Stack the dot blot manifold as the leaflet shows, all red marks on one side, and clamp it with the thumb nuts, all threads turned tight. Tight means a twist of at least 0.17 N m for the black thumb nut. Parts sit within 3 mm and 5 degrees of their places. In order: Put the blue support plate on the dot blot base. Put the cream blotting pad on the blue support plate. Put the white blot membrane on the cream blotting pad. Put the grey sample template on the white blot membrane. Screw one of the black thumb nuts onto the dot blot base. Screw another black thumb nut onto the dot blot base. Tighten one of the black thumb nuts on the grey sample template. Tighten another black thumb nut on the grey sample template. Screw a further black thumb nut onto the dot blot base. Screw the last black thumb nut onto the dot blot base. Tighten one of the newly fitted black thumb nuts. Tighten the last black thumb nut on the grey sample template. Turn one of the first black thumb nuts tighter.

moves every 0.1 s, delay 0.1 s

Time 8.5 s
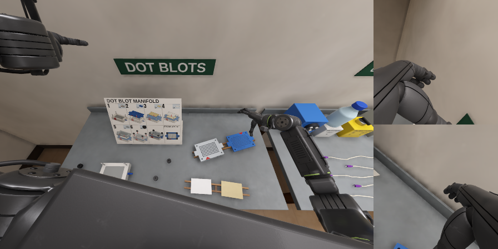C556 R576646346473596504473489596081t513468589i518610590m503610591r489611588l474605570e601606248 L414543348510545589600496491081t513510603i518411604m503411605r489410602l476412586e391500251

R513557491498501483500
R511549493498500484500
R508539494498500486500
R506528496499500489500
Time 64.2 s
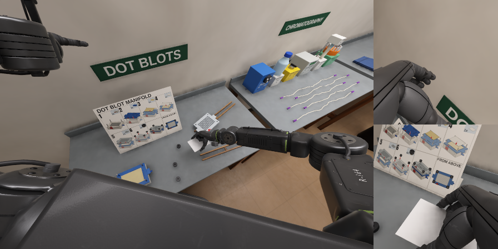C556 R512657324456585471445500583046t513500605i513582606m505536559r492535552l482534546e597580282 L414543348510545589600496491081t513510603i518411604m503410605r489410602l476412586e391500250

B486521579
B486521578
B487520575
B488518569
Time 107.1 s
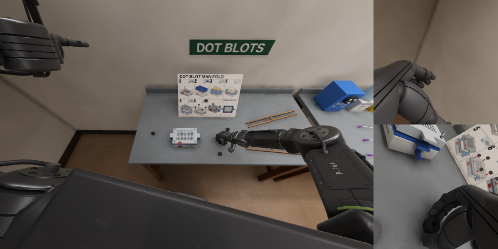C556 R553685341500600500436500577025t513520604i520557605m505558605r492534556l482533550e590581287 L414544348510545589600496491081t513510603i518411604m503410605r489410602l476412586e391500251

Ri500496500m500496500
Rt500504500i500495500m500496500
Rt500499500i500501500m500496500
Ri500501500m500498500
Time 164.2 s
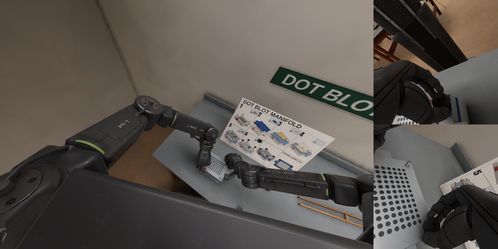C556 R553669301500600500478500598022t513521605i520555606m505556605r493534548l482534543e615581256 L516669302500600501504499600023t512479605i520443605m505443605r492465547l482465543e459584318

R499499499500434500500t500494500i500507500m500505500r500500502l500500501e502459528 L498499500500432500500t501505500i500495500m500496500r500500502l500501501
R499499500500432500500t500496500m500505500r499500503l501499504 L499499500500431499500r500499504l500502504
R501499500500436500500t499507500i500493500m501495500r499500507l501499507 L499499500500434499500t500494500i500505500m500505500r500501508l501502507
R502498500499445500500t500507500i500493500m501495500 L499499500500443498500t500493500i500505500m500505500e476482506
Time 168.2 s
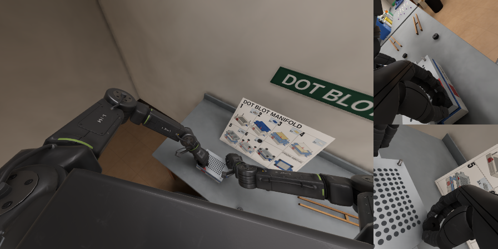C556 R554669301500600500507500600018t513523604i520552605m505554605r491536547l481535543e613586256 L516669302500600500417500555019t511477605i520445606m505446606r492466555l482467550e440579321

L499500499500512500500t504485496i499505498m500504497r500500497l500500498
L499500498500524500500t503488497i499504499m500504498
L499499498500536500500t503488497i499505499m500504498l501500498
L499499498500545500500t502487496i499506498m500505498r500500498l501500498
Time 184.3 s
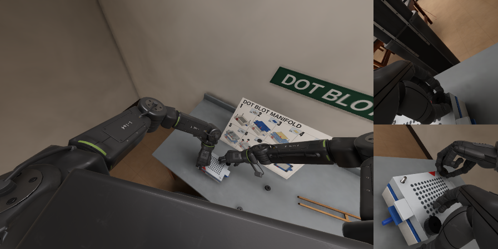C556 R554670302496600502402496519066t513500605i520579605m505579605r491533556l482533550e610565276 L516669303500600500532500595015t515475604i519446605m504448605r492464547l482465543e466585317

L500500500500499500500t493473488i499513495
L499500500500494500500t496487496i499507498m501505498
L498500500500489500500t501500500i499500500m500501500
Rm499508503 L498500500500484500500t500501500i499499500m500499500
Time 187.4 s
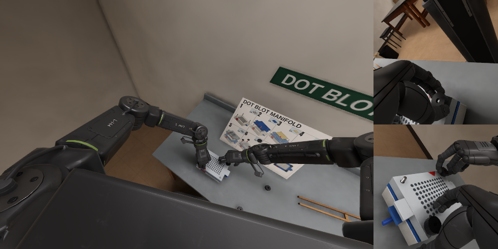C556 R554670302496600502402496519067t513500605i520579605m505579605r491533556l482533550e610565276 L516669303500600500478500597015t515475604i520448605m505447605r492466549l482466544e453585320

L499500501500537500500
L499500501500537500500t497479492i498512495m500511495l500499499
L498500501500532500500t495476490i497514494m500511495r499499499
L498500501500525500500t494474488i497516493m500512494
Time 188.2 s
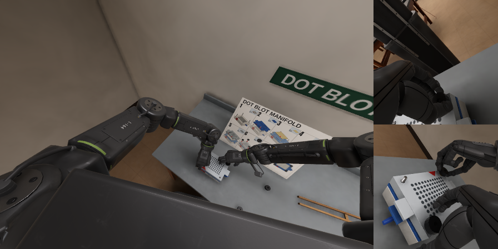C556 R554670302496600502402496519067t513500605i520579605m505579605r491533556l482533550e609565276 L516669303500600500533500594014t521474604i519447605m505449605r491464547l482465543e465585318

Rm499506503 Lt488474489
L499500501
Lt487474488i499516494
hold
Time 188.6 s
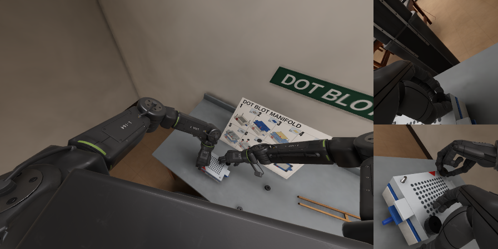C556 R554670302496600502402496519067t513500605i520579605m505579605r491533556l482533550e610565276 L516669303500600500533500594014t520474604i519447605m505449605r492464547l482465543e466585318

hold
L499500501500494500500t491477491i498513496m500509496
L499500500500488500500t495491497i498504498m500504498
L498500501500484500500t501501500i499499500m500501500
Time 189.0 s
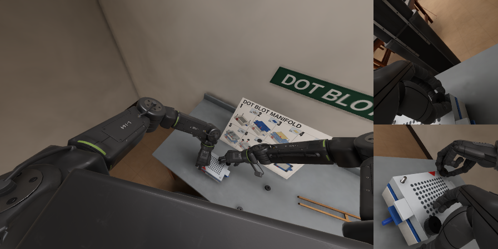C556 R554670302496600502402496519067t513500605i520579605m505579605r491533556l482533550e610565276 L516669303500600500527500596014t519474604i522448605m505447605r492464547l482465543e464585318

L498500501500482500500t501501500i499498500m500499500
L498500501500475500500t501501500i500498500
L499501501500467500500t500502500i500497500m500498500
L499501501500461500500t500504500i500496500m500496500r500500501
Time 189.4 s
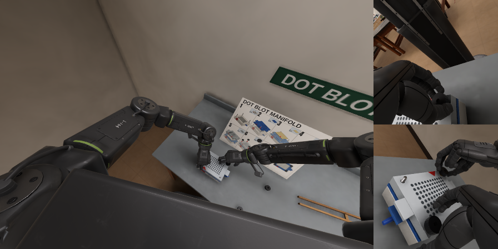C556 R554670302496600502402496519067t513500605i520579605m505579605r491533556l482533550e610565276 L516669303500600501499499600019t519477604i521445605m505445606r492464547l482465543e457585319

L499500501499461500500t497505500i499495500m500494499l500501503
L499500500499472500500t495504500m500494499r500502505
L499500500499485499500t495502500m500497500r500501503l500502505
Rm498507503 L500500500500495499500t496501500r500501506
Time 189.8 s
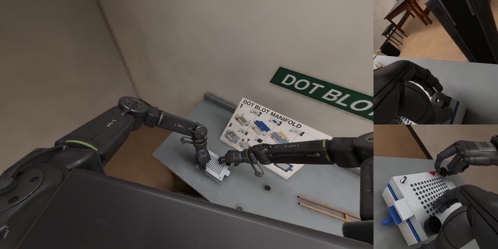C556 R554670302496600502402496519066t513500605i520579605m505578605r491533556l482533550e610565276 L516669303499600500464500593029t515481604i520440605m505439605r492466550l482467546e449586319

Lt497497500i500503500m500502500r500501505l501501504
Lt498495500i500505500m500505500
Lr500500502
Lt500496500i500505500m500504500
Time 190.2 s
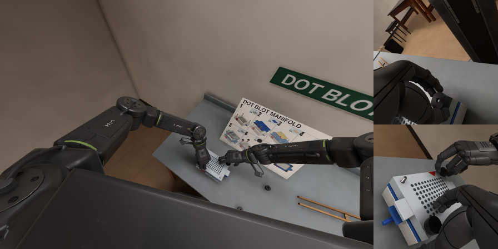C556 R554670302496600502402496519067t513500605i520579605m505579605r491533556l482533550e610565276 L516669303500600500463500593022t512478604i520444605m505443605r492466555l482468550e448586320

Lt500497500i500505500m500505500
Lt500501500i500501500
Rm499507503 Lt501491497i499505498m500504498r500500499l500500499
Lt502479493i498509497m500508496r500500497l500500498
Lt502478493i498510497m500509496l501500498
Lt502481494l501500498
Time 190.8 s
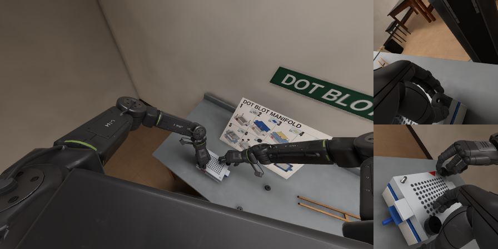C556 R554670302496600502402496519067t513500605i520579605m505579605r491533556l482533550e610565276 L516669303500600500463500593017t512476604i520447605m505445605r492466554l482468549e448586320

Li499510497r500500498l501500498
L499500500r500500498
L499500500500501500500r500500498l500500498
L499500500500508500500
L499500500500516500500t502481493r500500498l500500498
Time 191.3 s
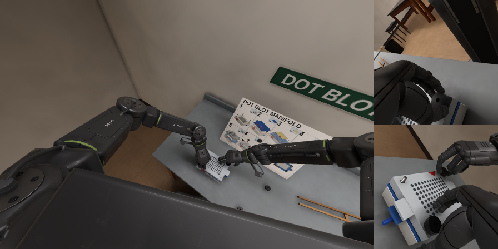C556 R554670302496600502402496519067t513500605i520579605m505579605r491533556l482533550e610565276 L516669303500600500464500593017t512475604i521447605m505445605r492466551l483467546e449586319

L499500500500526500500
L499500500500533500500
L499500500500537500500t501480493m500510496r500499498l500499499
L499500500500537500500t499477491i498511496m500511495
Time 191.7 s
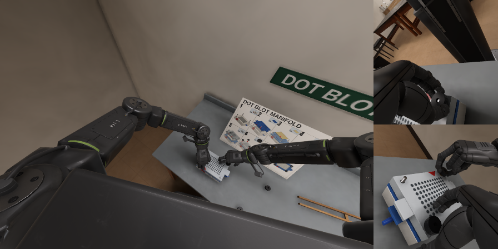C556 R554670302496600502402496519067t513500605i520579605m505579605r491533556l482533550e610565276 L516669303500600500493500600015t516475604i520448605m505446605r492466549l482467545e457586319

L499500500500532501500t498475489i498513495m500511495l500499499
L499500501500525501500t496474489r499499499l500499499e525494497
L498500501500516501500t494474489
L498500501500508500500t492475489
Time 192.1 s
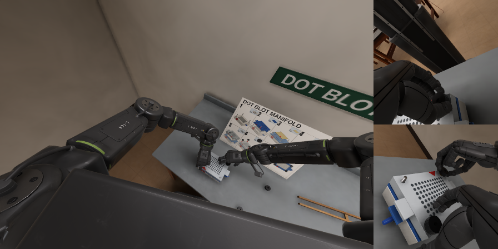C556 R554671302496600502402496519067t513500605i520579605m505579605r491533556l482533550e609565276 L516669303500600500529500596014t521474604i520447605m505448604r492465548l482466543e465585318

hold
Lt490475489i497514495r500499499l500499499
hold
L498500501500499500500t495481493i498510497m500507497
L498500501500494500500t497493498i500504499m500503499l500501501
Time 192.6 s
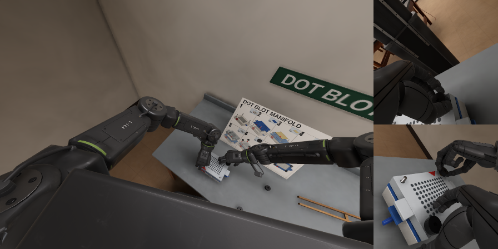C556 R554671302496600502402496519067t513500605i520579605m505579605r491533556l482533550e610565276 L516669303500600500533500594013t520473604i520447605m504448604r491464547l482465542e466584318

L498500501500488500500t500501500i501500500m500499500r500501501l500501501
L499500501501484500500i501499500
L499500501501480500500t500502500i500498500m500498500
L499500501500472500500t500502500i500497500m500498500
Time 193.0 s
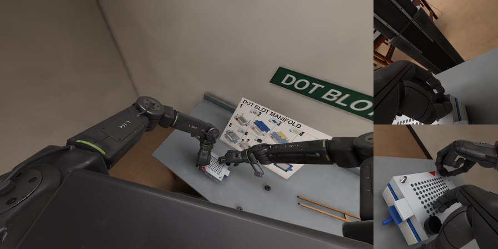C556 R554671302496600502402496519067t513500605i520579605m505579605r491533556l482533550e610565276 L516669303500600500520500598017t520476604i521446605m504446605r491465548l481466543e462584319

L499501500500463500500t499505500i500495500m500495500r500500501l501500501
L499501500500457500500t496505500i499495500m501494500r500500503l501502502
L499500501500457499500t495504501m501496501r500501503l501501504
L499499501499469499500t495502501r500501506l500500503
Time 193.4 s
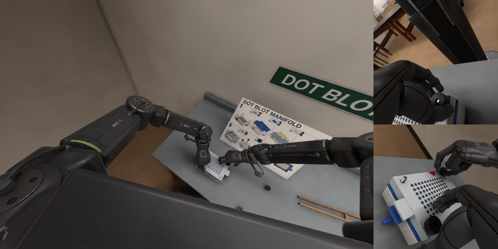C556 R554671302496600502402496519067t513500605i520579605m505579605r491533556l482533550e610565276 L516670303499600501478499597027t518480604i521441605m504440605r491465549l482467545e451585320

Lt496501500l500500502
Ll500500501
Rm498508503 L500500500500499500500t498496500i500503500m500503500r500500502l501501503
Lt499495500i500505500m500506500
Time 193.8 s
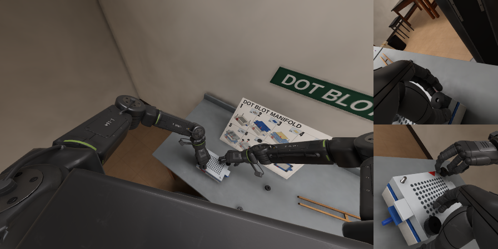C556 R554671302496600502402496519067t513500605i520579605m505579605r491533556l482533550e610565276 L516669303500600500458500591029t513481604i520440605m505440606r492466554l482467548e448585320

Li500505500
Lt500495500i500506500m500506500
Lt500501500i500506500m500501499
Lt500499500i500501500m500502499
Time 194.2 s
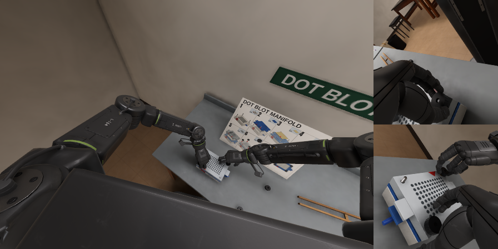C556 R554671302496600502402496519067t513500605i520579605m505579605r491533556l482533550e610565276 L516669303499600500458500591020t513477605i520445606m505444606r492466556l482468550e448585320

L499501501t501488497i499505498m500507497r500500499l500499499
Lt502478492i498509496m500512495r500500497l500500498
Lt502478492i498511496m500512495l501500498
Rm499508503 Lm500513495l501500498
Li498511497r500500498l501500498
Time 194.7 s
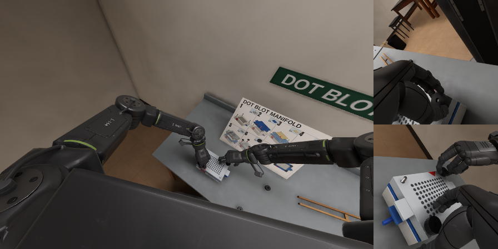C556 R554671302496600502402496519067t513500605i520579605m505579605r491533556l482533550e610565276 L516669303499600500458500591016t513475604i520447605m505445605r492466553l483467547e448585320

Lr500500498l500500498
L499500500500501500500r500500498l500500498
L499500500500508500500
L499500500500518500500r500500498l500499498
L499500501500528500500
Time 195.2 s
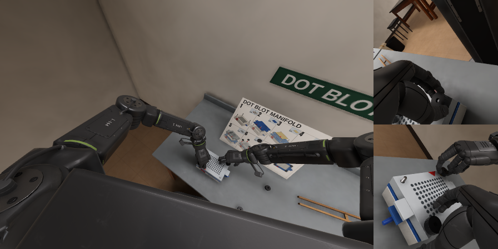C556 R554671302496600502402496519067t513500605i520579605m505579605r491533556l482533550e610565276 L516669303500600500466500594016t513475604i520447605m505445605r492467550l482467545e450585320

L499500501500535500500
L499500501500539500500m500512495r500499498l500499499
L499500500500539500500t499478492i499511496
L499500501500534500500t497476490i498513495m500512495l500499499
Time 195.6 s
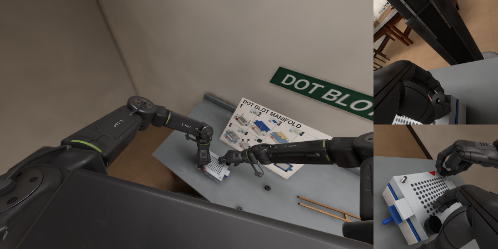C556 R554671302496600502402496519067t513500605i520579605m505579605r491533556l482533550e610565276 L516669303500600500508500600014t519474604i520447605m505447605r492466548l482466544e460585319

Rm499507503 L498500501500527500500t495473488i498514494m500513494r500499499
L498500501500517500500t493472487i498515494
Lt491473487
Lr499499499
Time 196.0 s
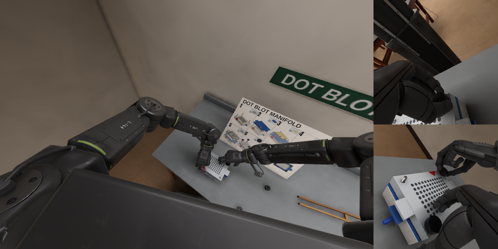C556 R553671302496600502402496519067t513500605i520579605m505580605r491533556l482533550e609565276 L516669303500600500532500595013t522473604i520447605m505449605r492465547l482465543e465585318

hold
Rm499506503 Lt488473487
Lt494479491i498511496m500508496
Lt496493498i499504499m500503499
L498499501500499500500t500501500i500499500m500499500
Lt500501500i500499500
L498499501500498500500t499502500i500498500m500498500
Lt499502500i500498500m500498500
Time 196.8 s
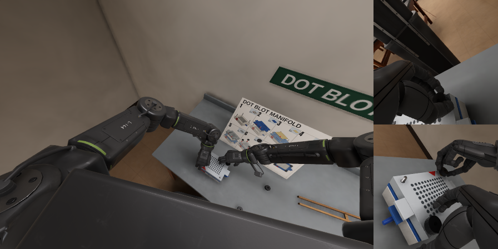C556 R554671302496600502402496519067t513500605i520579605m505579605r491533556l482533550e609565276 L515669303500600500532500595016t522475604i520446605m505447605r491464547l482465543e465585318

Lt498506500i500495500m500494500r500500501l500500501
L499500501t495505501m501493500l501502502
L499500501500500500500t493504501r500501505l500502505
Lt494502500i500498500m500498500r500501503l500501503
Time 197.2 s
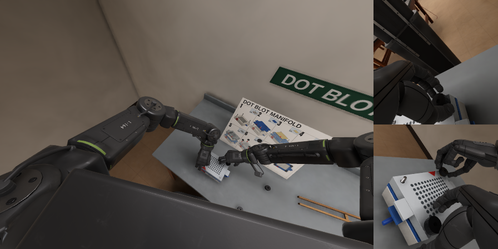C556 R554671302496600502402496519067t513500605i520579605m505579605r491533556l482533550e610565276 L516669303500600500531500595027t519480604i520441605m505440605r491465548l482466544e465584318

R500511499 Lt496503500i500497500m500499500r500501506l500500502
R500508499 Lt497508500i500492500m500493500l501500501
R500503499t500501500i500497500m499500502 L499500500500496500500t498513500i500487500m500488500r500501504l501500501
R500499499t500507500i500491500m500492501 L498500500500477500500t499516500i500484500m500484500r500500502l500500501
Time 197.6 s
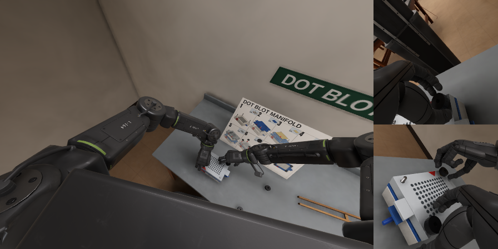C556 R554670302496600502402496519067t513500605i520579605m505579605r491533556l482533550e610565276 L515669303500600500531500595037t513485605i520436605m506435605r491466554l482467547e465584318

R499495500t500510500i500488500m500489500 L498499500500455500500l500500501e463499508
Rt500510499i500488500 L498499500501439500500l500500501
R498496499t500509499i500495500m500490499 L498499499501433499500t500503500l501500501
Rt500509500i500495500 L498499498500431499500l501500501
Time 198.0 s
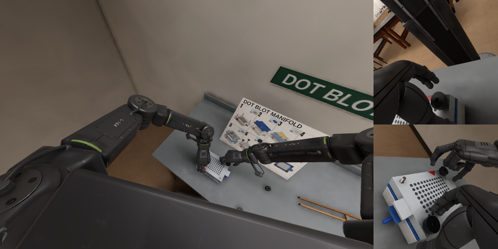C556 R554669301499600500402499519045t513510605i520566605m505569606r491533556l482533550e609562277 L515668302499600501481499598065t513499605i520422605m506422605r491466555l482467549e451583319

Rt499503500m500495500 L499500498500432499500
Rt500503500i500497500m500496500 L499500499500440499500l500500501
Rm500498500 L499500499500450499500e485483505
Rt500507499i500496499m500497499r500501498l501500499 L500499496499459498500e475507493
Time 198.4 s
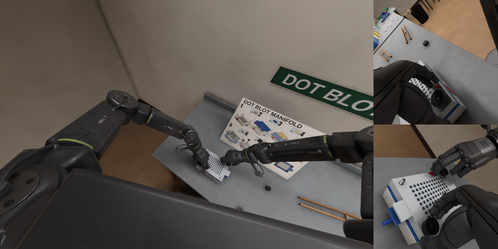C556 R554668301500600500402500519035t513515604i520562605m505563605r491533556l482533550e609561278 L515669302498600501418498557066t513500605i520422605m506422605r491466556l482467550e440578321

Rt499500500i500499500m500499500r500501500l501500500 L501499496499467498500e464531479
Rt500504500i500498500m500497500r500500499 L500500498499479498500e469534478
Rt500498501i500502501m500500501r500500501 L499502501
Ri500501500 L500503501e494512492
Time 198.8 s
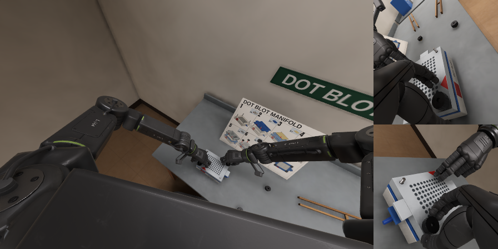C556 R554669301500600500402500519029t513519604i520560605m505561605r491534555l482533550e609562278 L516669302500600500403500525066t513500605i520422605m506422605r491466556l482467550e430587315

Rt500498500m500501500 L501503500
hold
hold
hold
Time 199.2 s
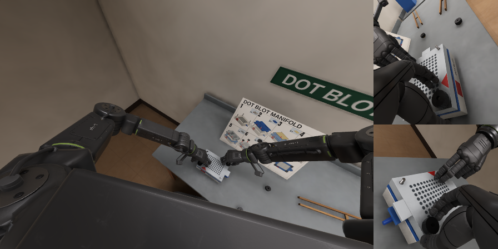C556 R554669301500600500402500519032t513517604i520561605m505561605r491534556l482533550e608562277 L516670302500600500403500525066t513500605i520422605m506422605r491466556l482467550e430589314

L499500498
hold
hold
R500500499
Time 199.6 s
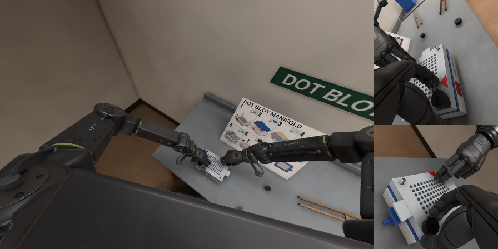C556 R554669301500600500402500519032t513517604i520561605m505561605r491534556l482533550e608562277 L516670302500600500403500525066t513500605i520422605m506422605r491466556l482467550e430589314

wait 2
L499501499
L500504499
L500506498501499500500
L499509498
L499510499m500498501
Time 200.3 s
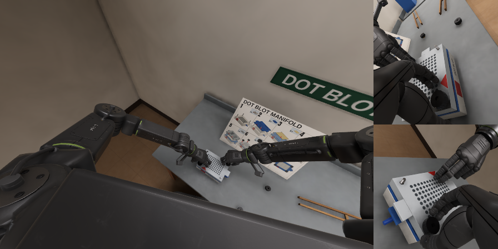C556 R554669301500600500402500519032t513517604i520561605m505561605r491534556l482533550e609562278 L516670302501600500403501524065t513500605i520422605m505423604r491466556l482467550e430590314

L498511499500500502500
L498512500
Lm500497502
L499511499
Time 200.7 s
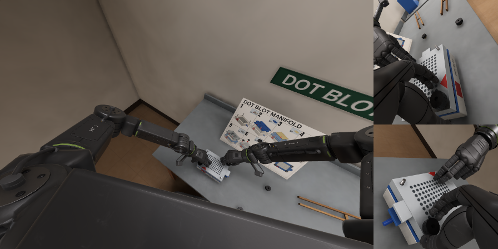C556 R554669301500600500402500519032t513517604i520561605m505561605r491534556l482533550e609562278 L517671302503600500403503524065t513500605i520422605m505423604r491466556l482467550e430590314

Lm500497502
Lm500496502
Li500499500
R501500500500503500500t500502500i500499500m500499500 L498512499
R501501500500509500500t501507499i500497500m500497499r500500499l500500499 L498513499m500495503
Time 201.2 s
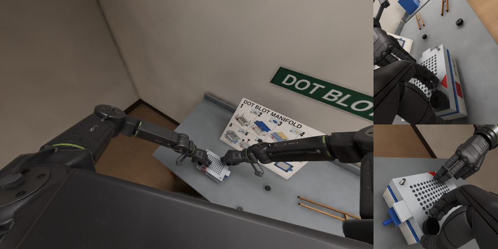C556 R554669302500600500402500520032t513517604i520561605m505561605r491534556l482533550e609562278 L517671302504600500403504524065t513500605i520422605m505423604r491466556l482467550e430590314

R501501500500519501500t500502500i500499500m500499500r501500500l500499500 Lm500494503
R501501500500533501500r501500500 L499513499i499498501
R501500500500544501500i500496500m500496500r500500501l500500501e522524459
R501500499500551500500t500499500r499500500 Lm500493503
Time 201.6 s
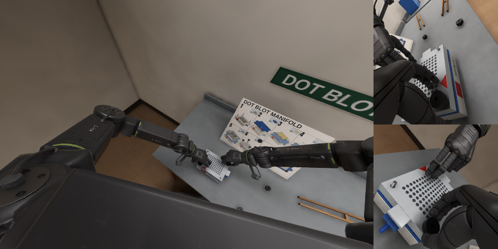C556 R554669302500600499413500550028t512519604i520559605m505559605r492534556l482533550e615567270 L517671302504600500403504524065t513500605i520422606m505423605r491466556l482467550e430590314

R502499500501545500500i500495500m500495500
R503499500501529500500i500495500m500496500 Li500497499m500492502
R503500500501513500500i500495500m500496500
Ri500495500m500501500 Lm500491502
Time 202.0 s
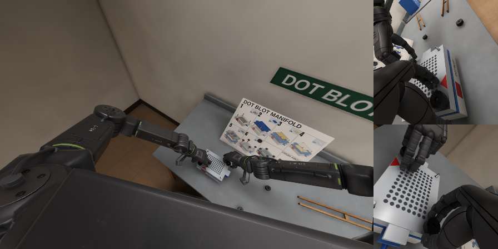C556 R555669302500600500440500580023t512519604i520553605m505555605r491534556l482533550e618574260 L517671303504600500403504524065t513500605i520422606m505423605r491466556l482467550e430590314

Rt500502500i500499500m500499500
R502500500t501511498i499496498m500495498r500500499l500500499 Lm500491503
R502500500500504500500t502521494i498491496m499489496r500500497l500500498
R502500500500511500500t503527490i498486495m499486494l501500498e500505497 Lm500490503
